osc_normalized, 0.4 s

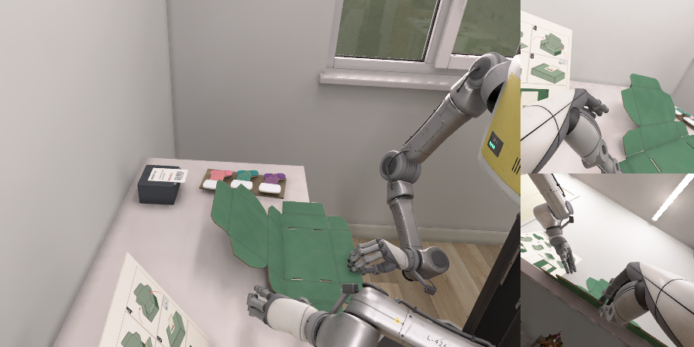R 429 44 807, 90 13 -42, 42 6 91, 0, tips 17 42 134, 25 58 135, 7 58 135, -11 56 130. L 639 227 885, -1 -79 -61, -99 9 -10, 101, tips 9 9 133, 25 -107 136, 6 -110 135, -11 -111 131. Base. Camera 721 858 1598, -2 -85 -53, -100 -1 6

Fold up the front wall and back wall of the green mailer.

[-0.002, 0.001, 0.001, 0.000, 0.000, 0.000, 1.00, 0.018, 0.099, -0.063, -0.011, -0.061, -0.032, -0.004, -0.032, -0.020, 0.000, -0.024, -0.015, -0.013, -0.089, -0.059, 0.012, 0.023, 0.023, -0.96, 0.000, 0.000, 0.000, 0.000, 0.000, 0.000, 0.000, 0.000, 0.000, 0.000, 0.000, 0.000, 0.000, 0.000, 0.000]
